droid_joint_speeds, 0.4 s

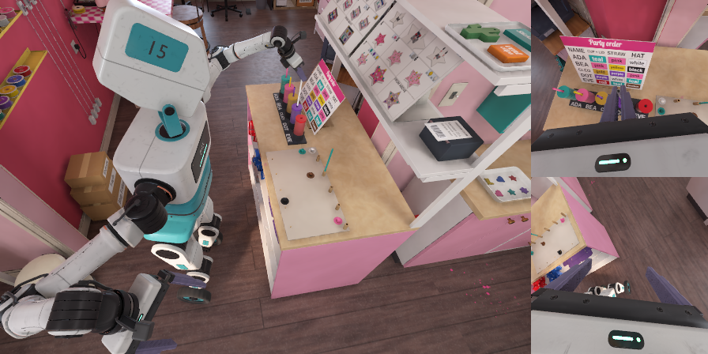R joints 96 127 -50 120 -56 103 -151, 211 -466 1191, 42 19 -89, -33 -88 -34, 128. L joints 92 84 -64 98 -110 93 40, 483 573 1172, 49 30 -82, 52 -85 0, 7. Torso joints 405. Base. Camera 378 -573 1878, -2 61 -80, 100 9 4

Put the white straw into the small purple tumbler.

[0.00, 0.00, 0.00, 0.00, 0.00, 0.00, 0.00, 0.00, -0.23, 0.15, -0.12, 0.15, -0.01, -0.33, 0.12, 1.00, 0.000, 0.000, 0.000, 0.000]
